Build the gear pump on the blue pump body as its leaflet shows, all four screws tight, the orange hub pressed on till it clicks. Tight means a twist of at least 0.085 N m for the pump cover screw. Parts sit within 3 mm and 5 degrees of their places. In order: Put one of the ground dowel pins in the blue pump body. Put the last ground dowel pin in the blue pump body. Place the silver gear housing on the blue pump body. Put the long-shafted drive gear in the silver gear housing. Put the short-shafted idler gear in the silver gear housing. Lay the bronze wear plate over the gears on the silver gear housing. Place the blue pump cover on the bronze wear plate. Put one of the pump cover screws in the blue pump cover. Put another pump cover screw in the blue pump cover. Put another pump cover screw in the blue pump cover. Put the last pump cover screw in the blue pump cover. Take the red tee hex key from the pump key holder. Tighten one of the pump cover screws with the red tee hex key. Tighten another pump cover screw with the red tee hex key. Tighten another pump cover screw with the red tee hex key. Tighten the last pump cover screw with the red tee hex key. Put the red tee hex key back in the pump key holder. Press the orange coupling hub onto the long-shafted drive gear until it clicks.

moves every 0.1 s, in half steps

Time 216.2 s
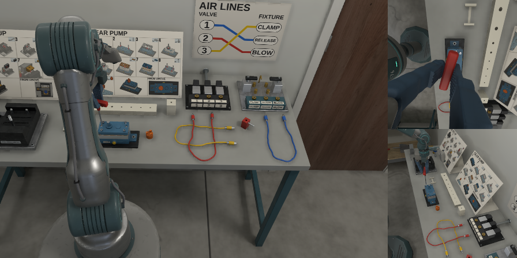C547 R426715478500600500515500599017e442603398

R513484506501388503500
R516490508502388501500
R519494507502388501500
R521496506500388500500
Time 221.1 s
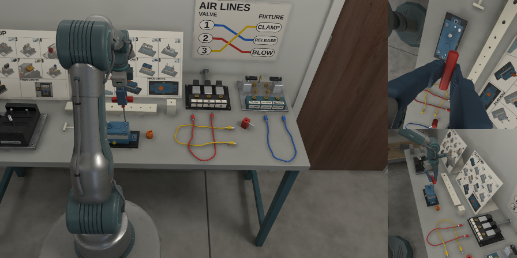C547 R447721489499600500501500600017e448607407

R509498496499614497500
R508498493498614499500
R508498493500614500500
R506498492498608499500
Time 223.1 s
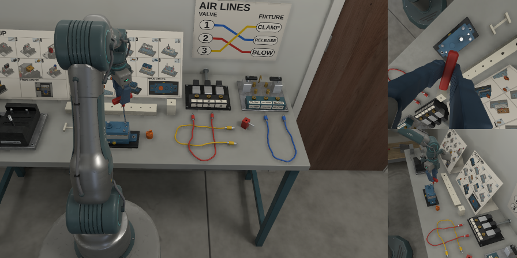C547 R445720488500600500432500574017e448606406

R496498489502380501500
R499498488499380502500
R499498488497380501500
R501498489500382500500
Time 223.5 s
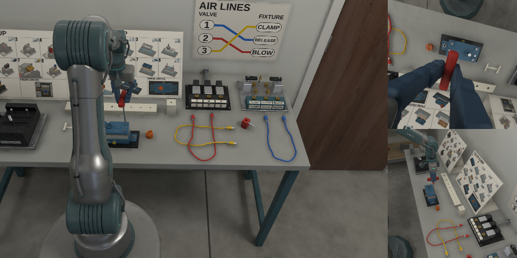C547 R444720486499600500400499494017e448606405

R504496488500382500500
R508496488500380500500
R509498491500380500500
R510498494500382500500
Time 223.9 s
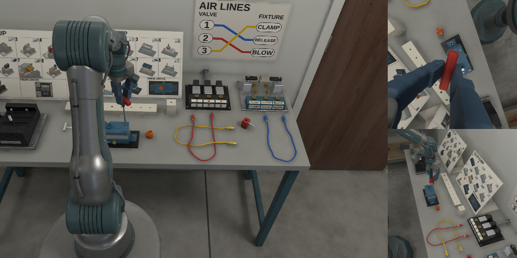C547 R445720485499600500442500419017e448605404

R509496496498382499500
R511496496500380500500
R510498498500380500500
R509498500500386500500
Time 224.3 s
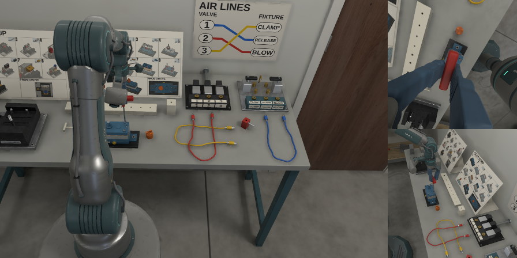C547 R447720484500600499526499404017e448605404

R508496502500406500500
R506496501500432500500
R503500499503462499500
R501502498
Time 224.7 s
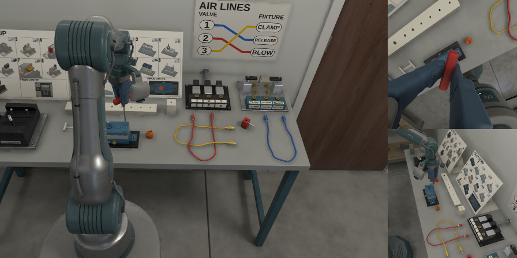C547 R448720485500600499571499430017e449605404

R499504497500498500500
R502504496
hold
hold
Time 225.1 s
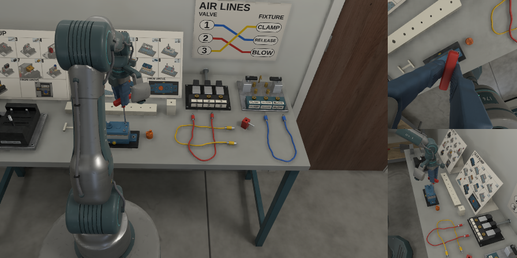C547 R448721485500600499572499431017e449606405

hold
R499498497500524500500
R498496495500552500500
R494496495500582500500
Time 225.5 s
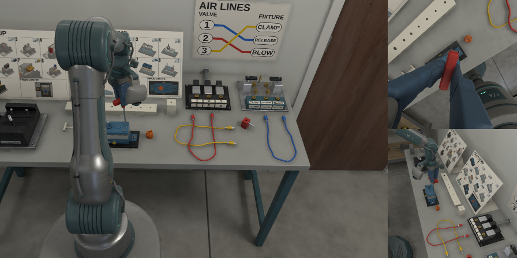C547 R448721485500600499558500419017e449606404

R492496494500606500500
R491496496500618500500
R492496498500620500500
R493496501502618501500
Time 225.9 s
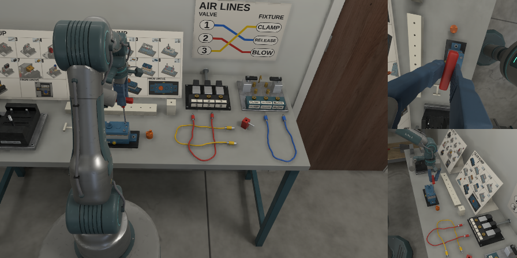C547 R446721484501600499479499402017e448606404

R493496501502618501500
R494496504502620501500
R496496504502620501500
R497498505502618501500
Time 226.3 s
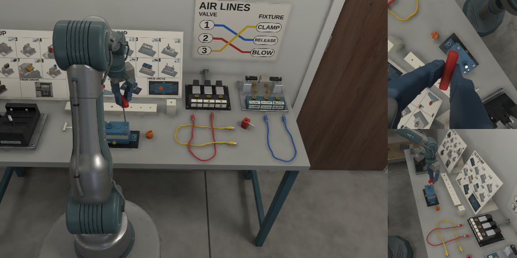C547 R444721485500600499411500455017e447606405

R499498506503618499500
R501498507503618499500
R504498506503620499500
R505498507502620501500
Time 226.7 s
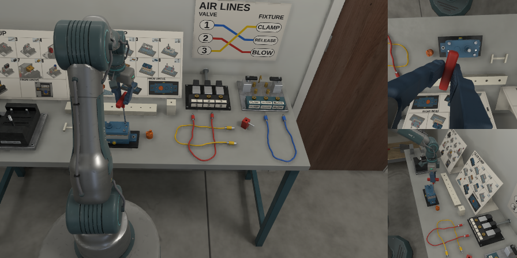C547 R444721487500600500408500540017e447607406

R508498506503620499500
R509498504501618498500
R510498503501618498500
R510498498504618497500
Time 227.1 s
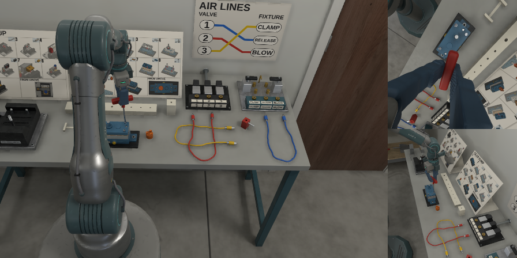C547 R446721489499600499473500596017e448607408

R511498496504618497500
R511498496501620498500
R511498496500620500500
R508498493501618498500
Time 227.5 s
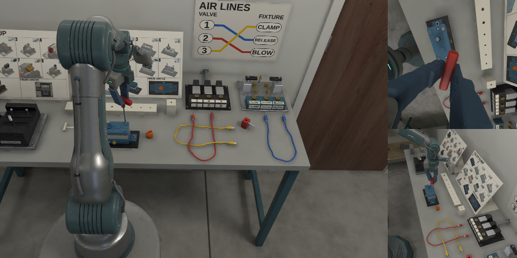C547 R448721488500600500558500582017e449607407

R507498490501614498500
R504498491501594498500
R504496493498570499500
R502492496498538499500
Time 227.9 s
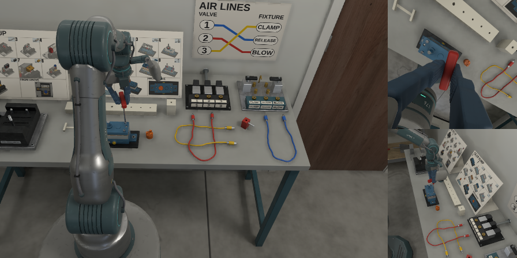C547 R449721487500600500597500525017e449606406

R502486496501508498500
R501486498501476498500
R500492500500448500500
R497498505500418500500
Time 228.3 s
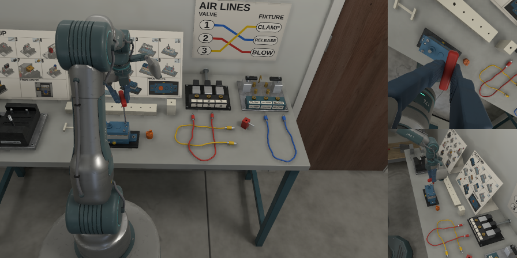C547 R449720487501600500592499538017e449606406

R495498506500396500500
R494498504500384500500
R493498501501382503500
R494498499501382503500
